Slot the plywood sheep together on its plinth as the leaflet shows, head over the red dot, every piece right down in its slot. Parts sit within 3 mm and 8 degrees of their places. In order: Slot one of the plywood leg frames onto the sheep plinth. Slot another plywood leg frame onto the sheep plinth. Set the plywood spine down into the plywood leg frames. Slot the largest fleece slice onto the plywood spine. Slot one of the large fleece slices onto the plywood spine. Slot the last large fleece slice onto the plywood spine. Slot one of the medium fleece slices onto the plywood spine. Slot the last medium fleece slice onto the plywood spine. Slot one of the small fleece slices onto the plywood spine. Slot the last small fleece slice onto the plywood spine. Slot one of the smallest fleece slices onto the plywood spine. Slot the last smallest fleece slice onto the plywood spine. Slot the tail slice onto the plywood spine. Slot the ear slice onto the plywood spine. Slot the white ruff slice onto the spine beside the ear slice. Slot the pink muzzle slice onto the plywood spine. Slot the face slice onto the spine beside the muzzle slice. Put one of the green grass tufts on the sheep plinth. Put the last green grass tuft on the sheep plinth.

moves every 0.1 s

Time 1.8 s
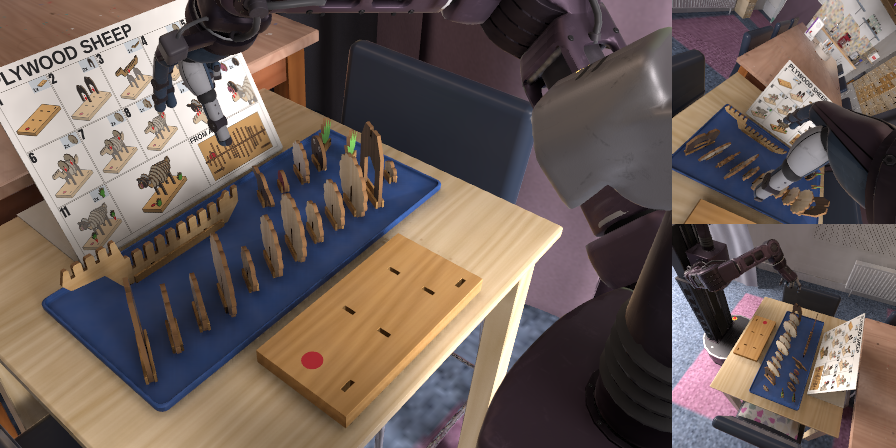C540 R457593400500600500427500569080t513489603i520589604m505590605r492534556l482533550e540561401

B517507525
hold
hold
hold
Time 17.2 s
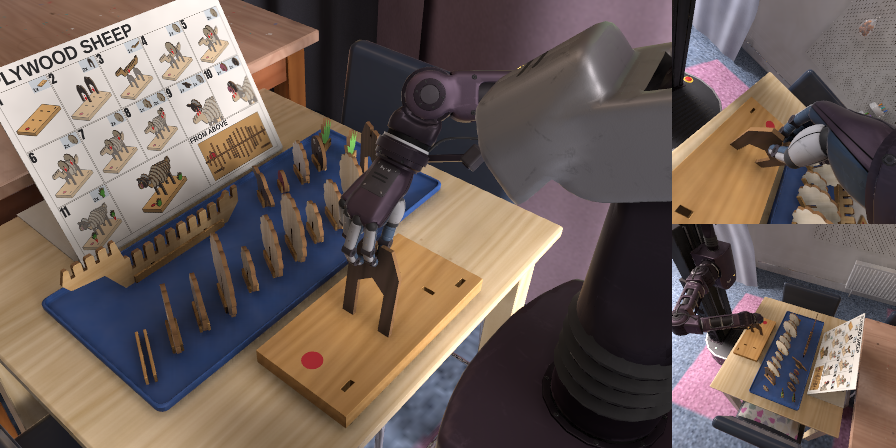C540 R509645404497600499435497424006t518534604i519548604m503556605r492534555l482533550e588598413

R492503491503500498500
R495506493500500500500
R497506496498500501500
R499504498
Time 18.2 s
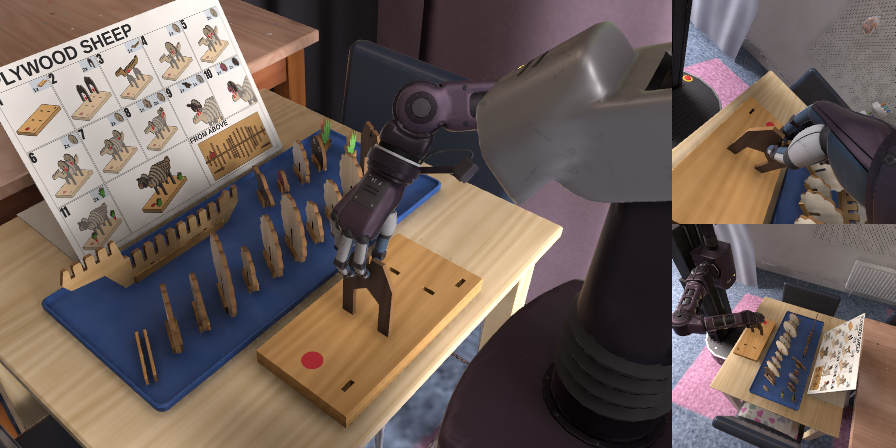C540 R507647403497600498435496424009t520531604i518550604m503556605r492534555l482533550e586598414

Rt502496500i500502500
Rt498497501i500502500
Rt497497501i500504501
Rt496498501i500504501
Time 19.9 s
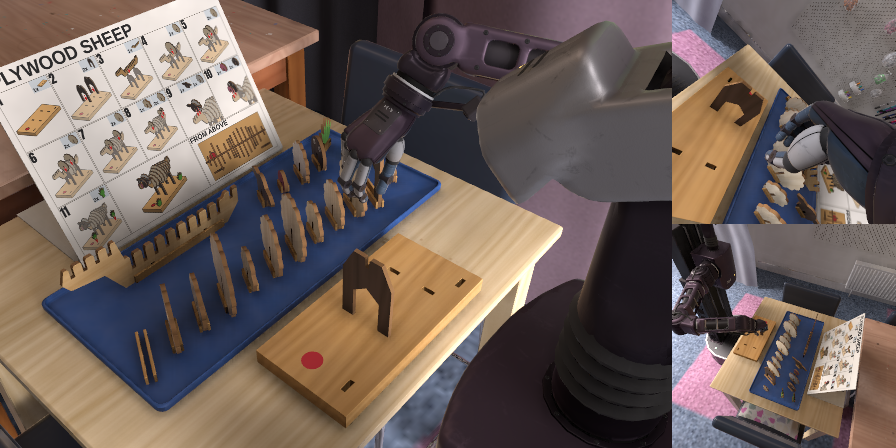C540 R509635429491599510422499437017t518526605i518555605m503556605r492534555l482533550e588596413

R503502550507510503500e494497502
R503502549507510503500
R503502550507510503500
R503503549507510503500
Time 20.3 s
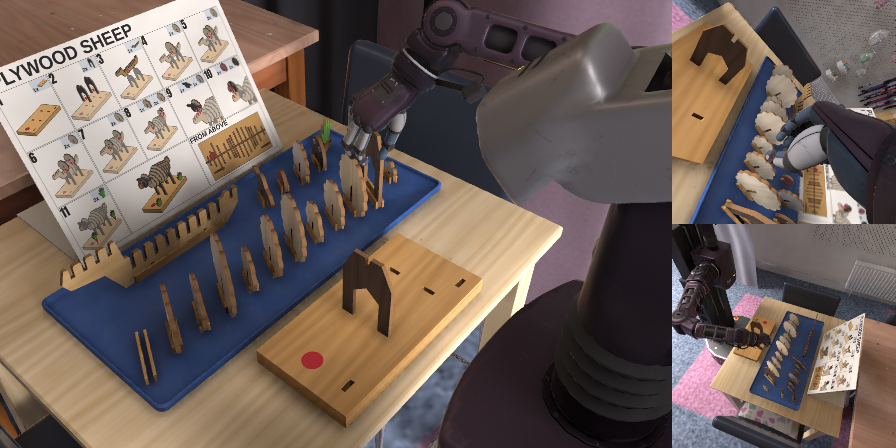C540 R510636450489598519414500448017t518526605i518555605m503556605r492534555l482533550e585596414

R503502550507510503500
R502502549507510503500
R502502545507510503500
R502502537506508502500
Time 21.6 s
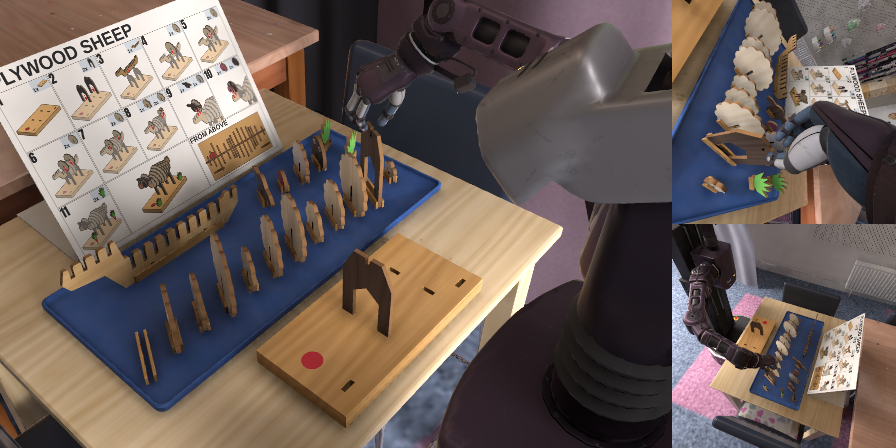C540 R512642477488594532407500464017t514525605i519555605m505555605r492534555l482533550e573598418

R499522499
R500513499
R500504499
hold
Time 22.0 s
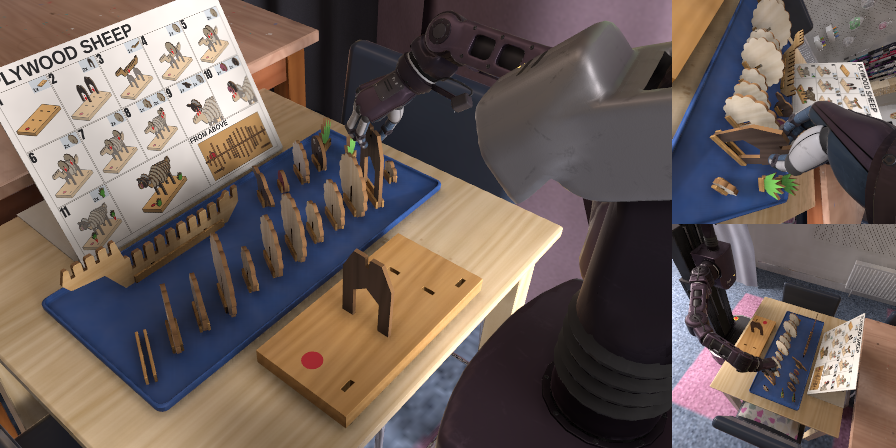C540 R511648477488594532407500464017t513524605i520554606m505554605r492534555l482533550e572600418

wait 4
R500499498
hold
hold
hold
Rt505507499i499496499m499502500
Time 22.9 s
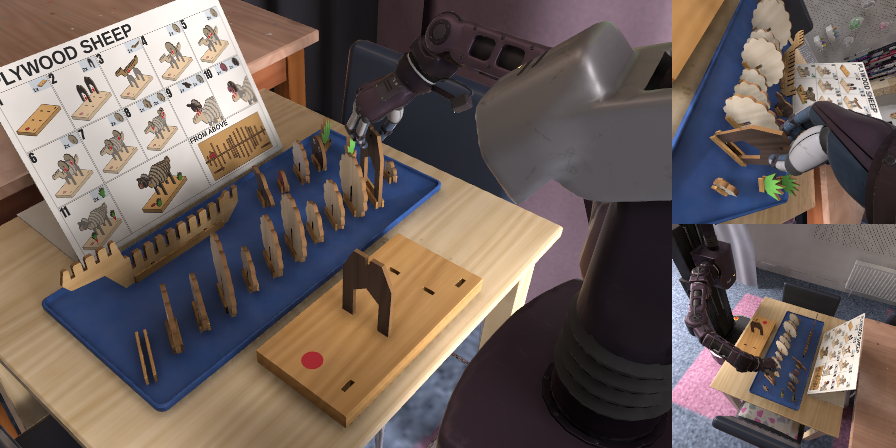C540 R511648477488594532407500464017t513524605i520554606m505554605r492534555l482533550e573600418

hold
Ri499495498
Rt502506499i499495498m499501500
Rt501506499i499495498
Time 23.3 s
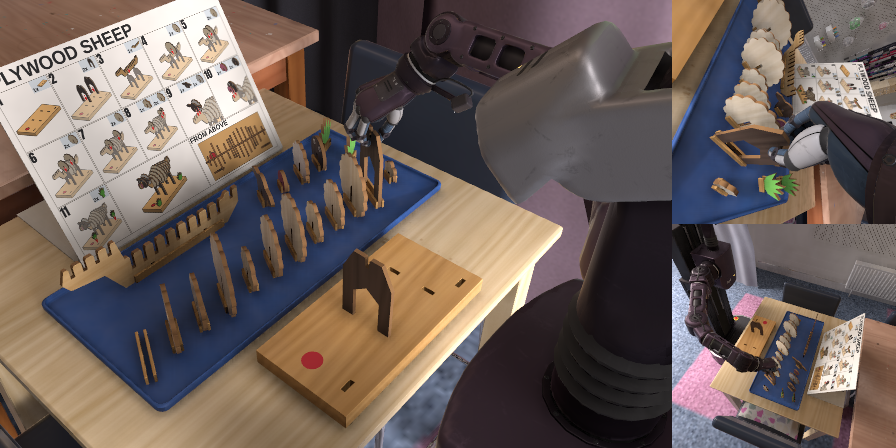C540 R511648477488594532407500464008t517532604i518549604m504556605r492534555l482533550e573600418

Rt501506499i499495498
Rt502506499
Rt501507498
Rt502509497
hold
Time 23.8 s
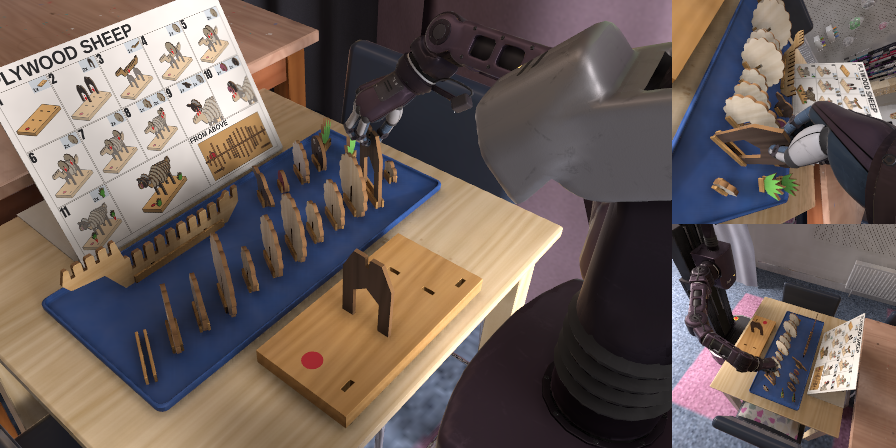C540 R511648477488594532407500464006t518534604i518549604m504557605r492534555l482533550e573600418

Ri500495498
Ri500494498
hold
R500493499
R500482499
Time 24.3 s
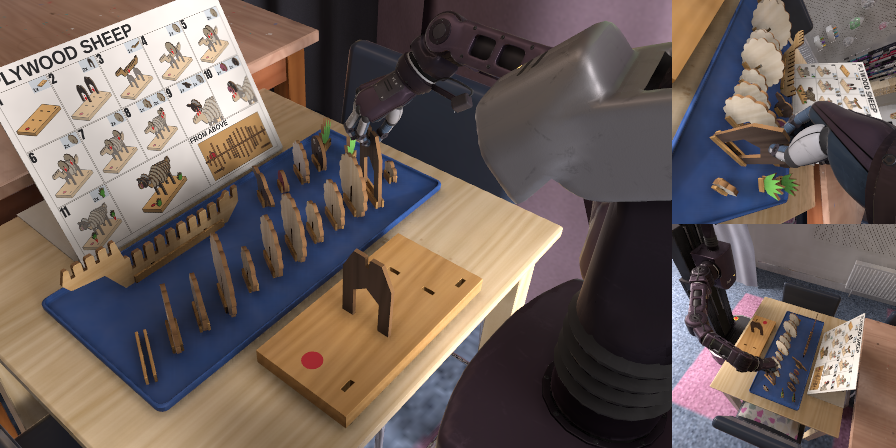C540 R511647477488594532407500464005t519535604i519549604m504557605r492534555l482533550e573599418

R500468498
R500456497500499500500
R503451491499498501500
R506453481498495503500
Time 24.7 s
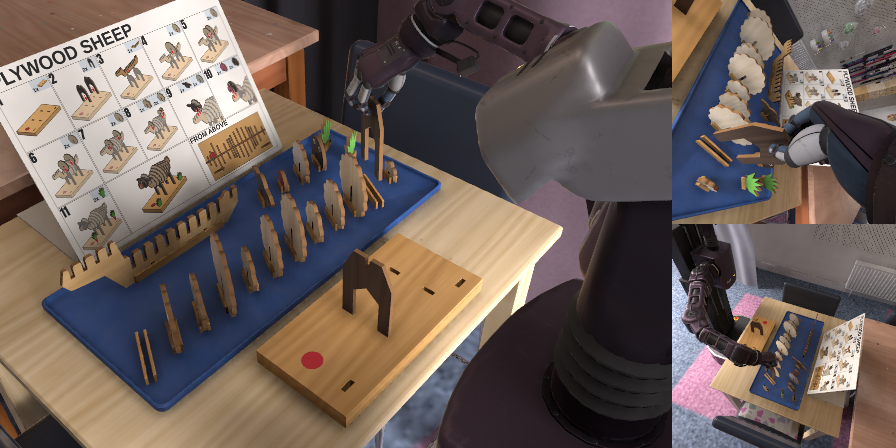C540 R512629474486594531407499462005t519535604i519549604m504557605r492534555l482533550e576593417

R511464468496492505500
R514481457495489506500e537499488
R517494450494487508500
R517500447494486509500
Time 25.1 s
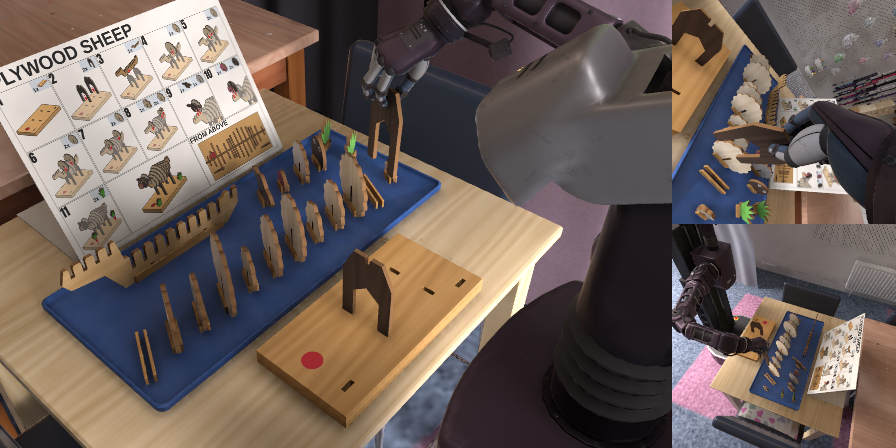C540 R517622459475594523414489451005t519535604i519549604m504557605r492534555l482533550e588594413

R517502447493485509500
R517502447493485508500
R516506448493486508500
R515512450494487508500
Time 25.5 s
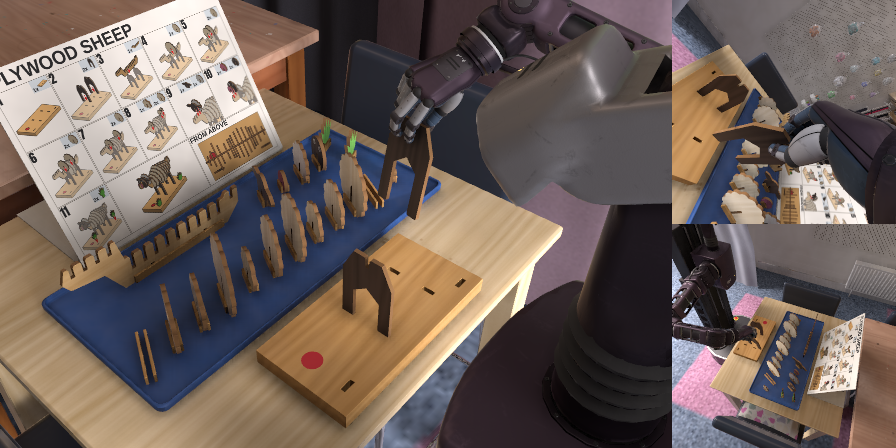C540 R523623438460591509427475436005t519535604i519549604m504557605r492534555l482533550e602599405

R513523459494489507500
R509536472496492505500
R504541485497495502500
R501536493
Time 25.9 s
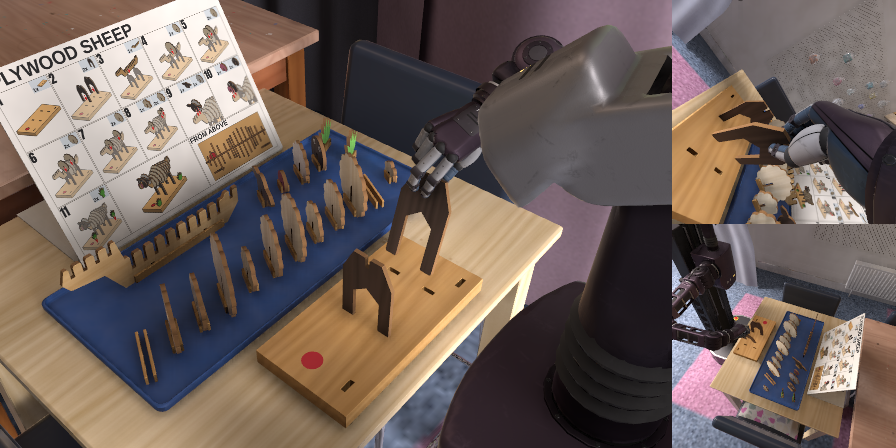C540 R527636425453588499438466429005t519535604i519549604m504557605r492534555l482533550e609602400

R500523498
R500510499
hold
hold
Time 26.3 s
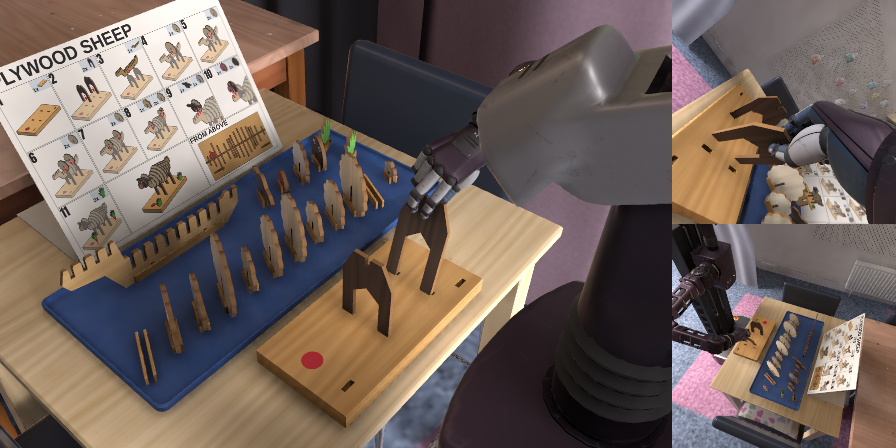C540 R528642424453588498438466429005t519535604i519549604m504557605r492534555l482533550e609602400

hold
hold
R499500500
R498500500
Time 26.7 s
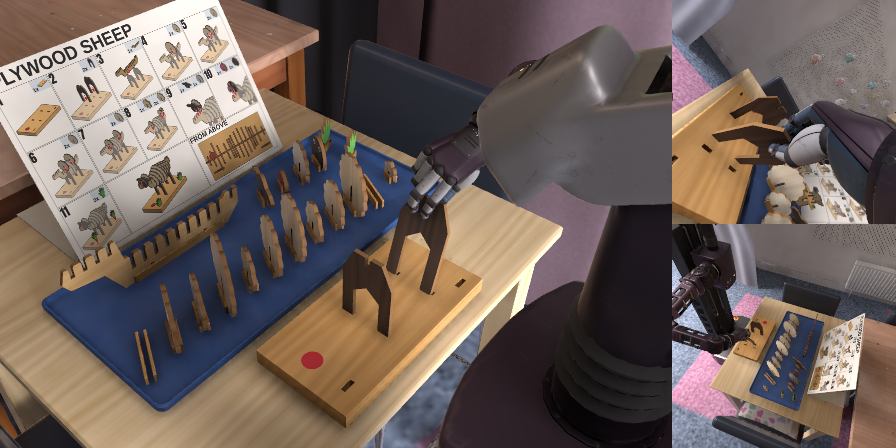C540 R527642425453588499438466429005t519535604i519549604m504557605r492534555l482533550e609602400

hold
hold
hold
R501502501501499502500
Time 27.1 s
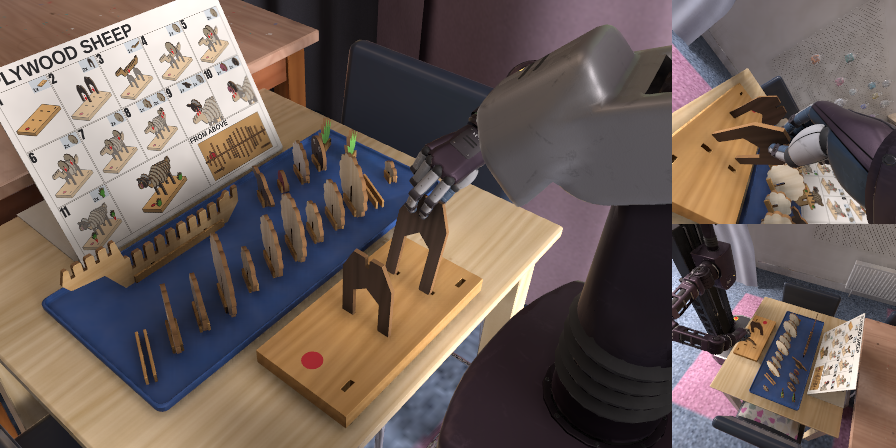C540 R527642425453589498438466429005t519535604i519549604m504557605r492534555l482533550e609602401

R502504504501497504500
R503506505
R503506505500498502500
R503504503
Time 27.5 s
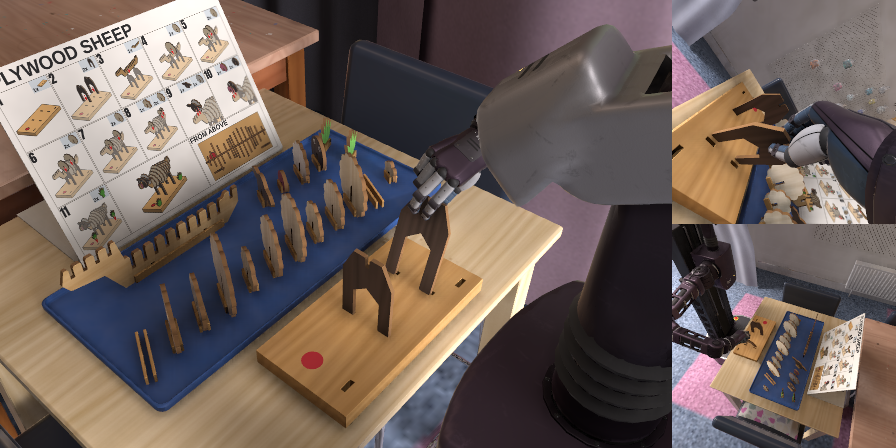C540 R528644427450586498442464427005t519535604i519549604m504557605r492534555l482533550e608602401

R502503503
R502502503
R503501503
R503501503
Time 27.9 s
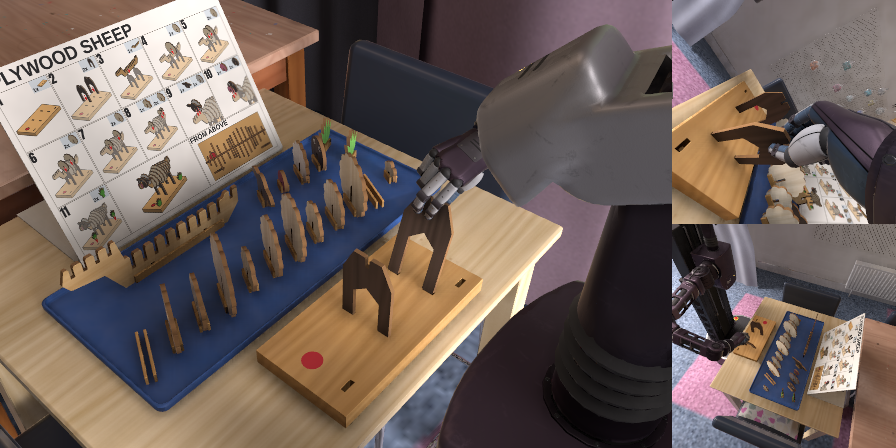C540 R530645428449586497442464427005t519535604i519549604m504557605r492534555l482533550e608602402

R503502503
R502501502
hold
hold
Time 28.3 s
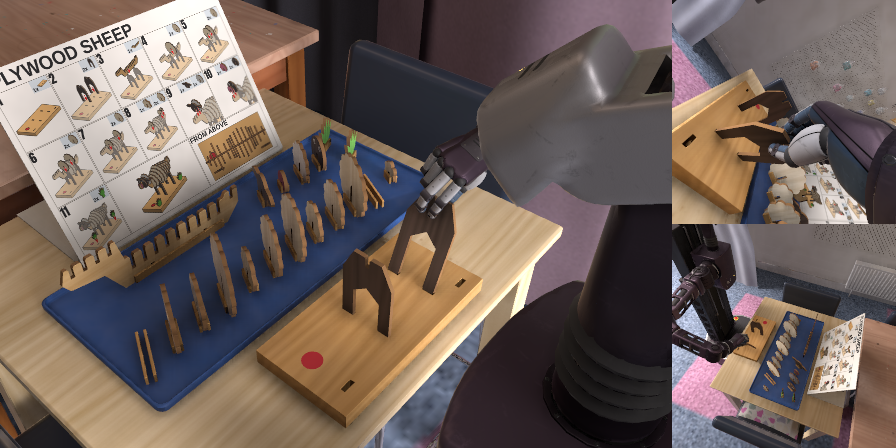C540 R531646429450586497442464427005t519535604i519549604m504557605r492534555l482533550e607602402

hold
R497498497504500497500
R496497496507500494500
R495497495509500493500
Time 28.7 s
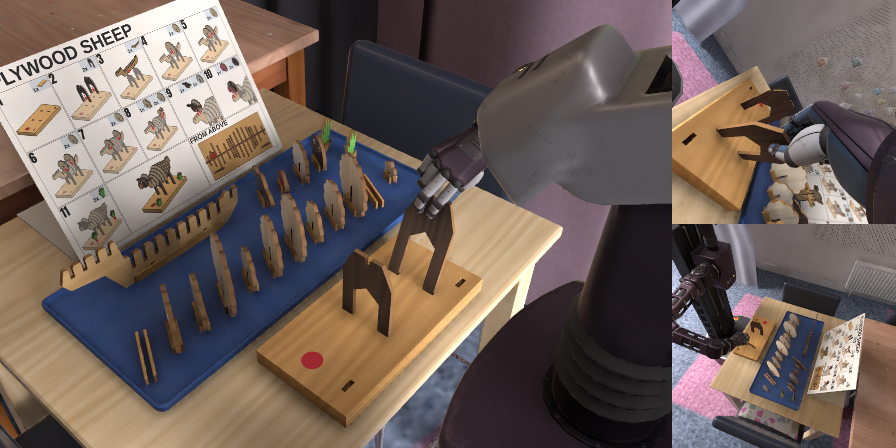C540 R530645428455589504440474424005t519535604i519549604m504557605r492534555l482533550e608602401

R495497494509500492500
R493496491510500491500
R491496489511500491500
R490497489509500492500
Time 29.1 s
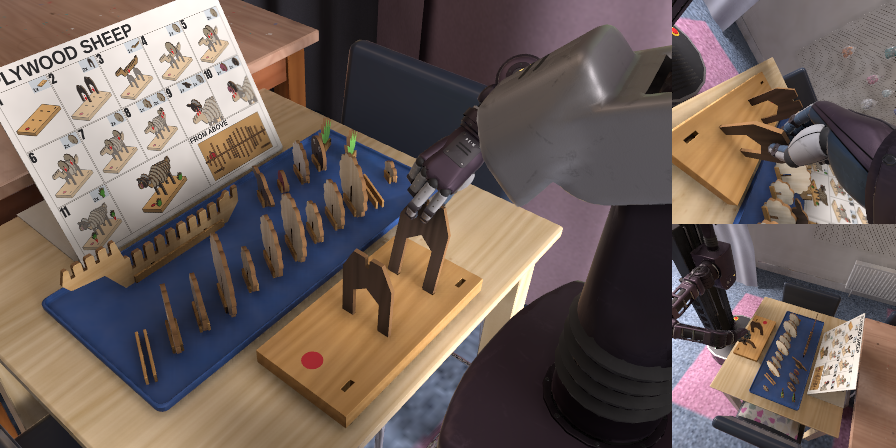C540 R527644425465592516438490422005t519535604i519549604m504557605r492534555l482533550e608602401

R491499490507500494500
R492502490505500496500
R492503490
R494505493
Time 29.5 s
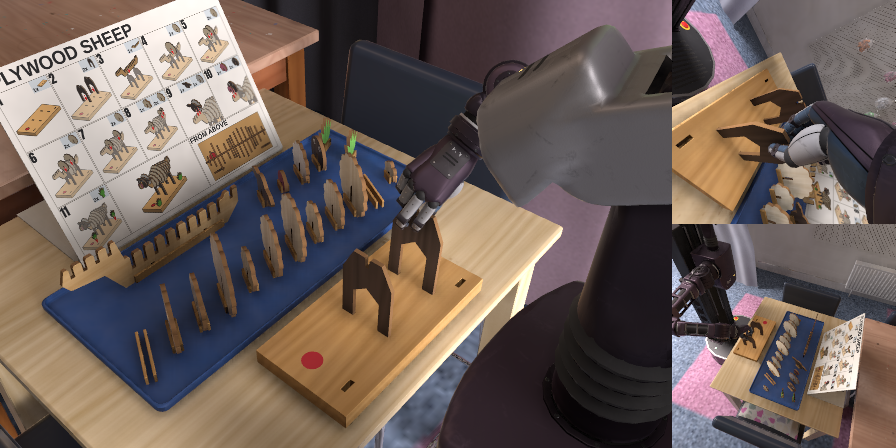C540 R524645422470593522438498422005t519535604i519549604m504557605r492534555l482533550e608601401

R496506496498499501500
R498504498
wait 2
R500500499
hold
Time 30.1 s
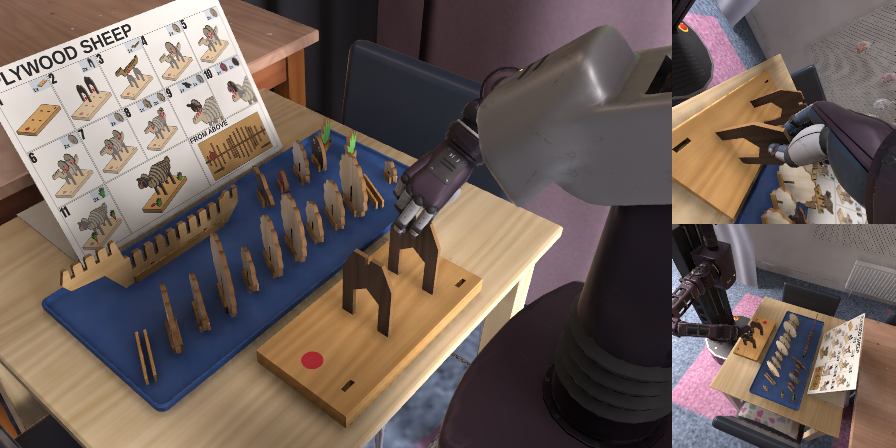C540 R524646421469593520438496421005t519535604i519549604m504557605r492534555l482533550e607602402

Rt502494501i500502500
Rt504494501i499502500
Rt505494500i499502500
Rt502494501i499502500
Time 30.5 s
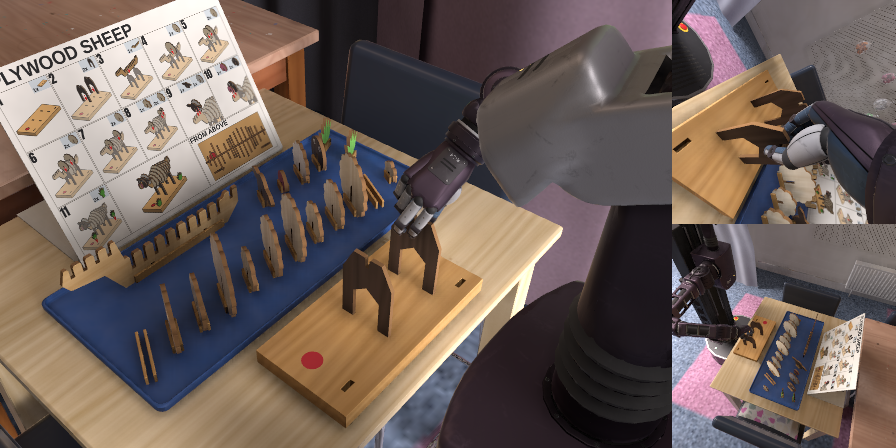C540 R524646421469593520438496421012t523529604i518551604m504557605r492534555l482533550e607602402

Rt497496501i500503500
Rt495498501i500504501
Rt496500500i500504501
Rt498501500
